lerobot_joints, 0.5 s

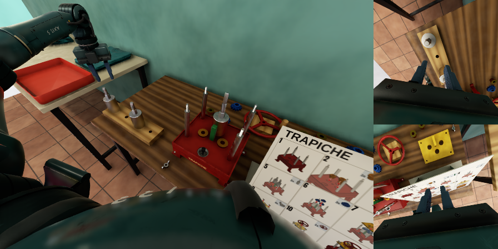R joints 149 80 -116 128 -75 104 -113, 334 -342 346, 23 -8 -97, -34 -94 0, 24. L joints 102 63 -97 57 -87 96 -146, 504 542 237, 1 -1 -100, 64 -77 2, 42. Torso joints 326. Base. Head 19 47. Camera 104 27 533, 64 23 -74, 33 -94 0
{"right_j1.pos": 149.0, "right_j2.pos": 79.8, "right_j3.pos": -115.8, "right_j4.pos": 127.8, "right_j5.pos": -75.4, "right_j6.pos": 103.9, "right_j7.pos": -113.3, "right_grip.pos": 21, "left_j1.pos": 102.0, "left_j2.pos": 62.7, "left_j3.pos": -96.9, "left_j4.pos": 57.3, "left_j5.pos": -86.8, "left_j6.pos": 95.6, "left_j7.pos": -145.7, "left_grip.pos": 39, "t1.pos": 326.4, "forward.pos": 0.0, "left.pos": 0.0, "turn_left.pos": 0.0, "pan.pos": 19.5, "tilt.pos": 47.4}

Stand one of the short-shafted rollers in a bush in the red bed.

{"right_j1.pos": 149.0, "right_j2.pos": 79.8, "right_j3.pos": -115.8, "right_j4.pos": 127.8, "right_j5.pos": -75.4, "right_j6.pos": 103.9, "right_j7.pos": -113.3, "right_grip.pos": 21, "left_j1.pos": 97.3, "left_j2.pos": 58.7, "left_j3.pos": -96.7, "left_j4.pos": 41.0, "left_j5.pos": -86.9, "left_j6.pos": 92.1, "left_j7.pos": -152.6, "left_grip.pos": 39, "t1.pos": 326.6, "forward.pos": 0.0, "left.pos": 0.0, "turn_left.pos": 0.0, "pan.pos": 19.5, "tilt.pos": 47.4}
